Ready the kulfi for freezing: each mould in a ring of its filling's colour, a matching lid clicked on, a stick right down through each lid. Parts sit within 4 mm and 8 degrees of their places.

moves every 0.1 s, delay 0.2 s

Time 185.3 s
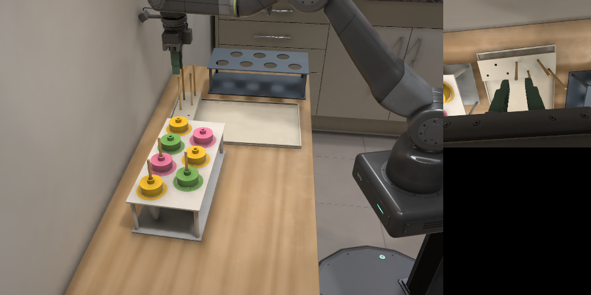C537 R468645533500600500514500599025e549571491

R501519499
R502514499
R502507499
R501502499
R501500499
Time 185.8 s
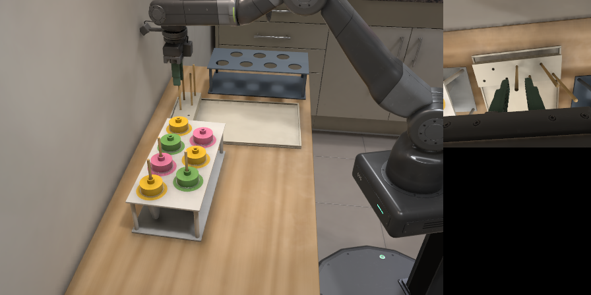C537 R468654533500600500514500599025e548573491

hold
R501499499500500500476
hold
hold
hold
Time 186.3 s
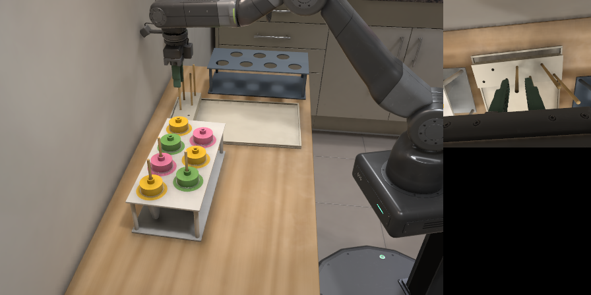C537 R468655533500600500514500599021e547573491

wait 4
R502499498
hold
hold
hold
R501491499
